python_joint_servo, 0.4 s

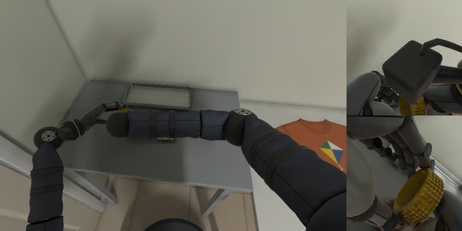R joints 62 -4 -90 83 25 -94 97, 496 124 15, 0 0 -100, 98 -18 0, 12, tips 15 29 124, 23 57 126, 6 56 125, -10 42 57, -22 42 51. L joints 1 13 12 107 76 -66 -15, 502 170 82, 12 -78 -61, -90 17 -41, 51, tips 20 -24 127, 25 -94 127, 2 -85 129, -13 -91 121, -28 -92 108. Torso joints 698. Base. Camera 125 -3 582, 62 -2 -79, -4 -100 0
right.servo_j([1.084, -0.075, -1.569, 1.452, 0.441, -1.642, 1.691])
right.gripper.move(0.012)
right.move_thumb(0.015, 0.029, 0.124)
right.move_index(0.023, 0.057, 0.126)
right.move_middle(0.006, 0.056, 0.125)
right.move_ring(-0.010, 0.042, 0.057)
right.move_little(-0.022, 0.042, 0.051)
left.servo_j([0.024, 0.223, 0.215, 1.865, 1.330, -1.149, -0.258])
left.gripper.move(0.051)
left.move_thumb(0.020, -0.024, 0.127)
left.move_index(0.025, -0.094, 0.127)
left.move_middle(0.002, -0.085, 0.129)
left.move_ring(-0.013, -0.091, 0.121)
left.move_little(-0.028, -0.092, 0.108)
torso.move(0.698)
base.move(0.000, 0.000, 0.000)

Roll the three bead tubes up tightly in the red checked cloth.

right.servo_j([1.082, -0.075, -1.570, 1.449, 0.443, -1.639, 1.690])
right.gripper.move(0.000)
right.move_thumb(0.017, 0.049, 0.118)
right.move_index(0.021, 0.046, 0.122)
right.move_middle(0.006, 0.048, 0.121)
right.move_ring(-0.011, 0.042, 0.056)
right.move_little(-0.021, 0.041, 0.051)
left.servo_j([0.025, 0.223, 0.215, 1.863, 1.331, -1.149, -0.258])
left.gripper.move(0.036)
left.move_thumb(0.021, -0.045, 0.123)
left.move_index(0.024, -0.084, 0.128)
left.move_middle(0.003, -0.078, 0.129)
left.move_little(-0.028, -0.094, 0.108)
